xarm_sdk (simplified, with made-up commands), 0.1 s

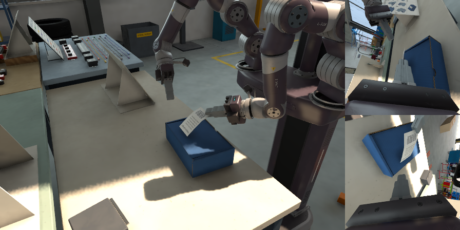R 467 -189 977, 21 69 -70, 22 66 72, 0. L 384 -36 957, 57 -76 -32, -41 8 -91, 0. Base. Camera 834 581 1404, -37 -77 -52, -89 45 -3
right.set_servo_cartesian([467.2, -189.3, 977.0, 134.0, -0.6, 162.5])
right.set_gripper_position(0)
left.set_servo_cartesian([384.3, -35.8, 956.6, -109.3, -15.4, -138.0])
left.set_gripper_position(2)
base.move(0.0, 0.0, 0.0)

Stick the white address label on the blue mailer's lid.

right.set_servo_cartesian([467.7, -181.1, 974.0, 134.1, -0.6, 162.5])
left.set_servo_cartesian([385.3, -34.7, 951.8, -109.3, -15.4, -138.0])
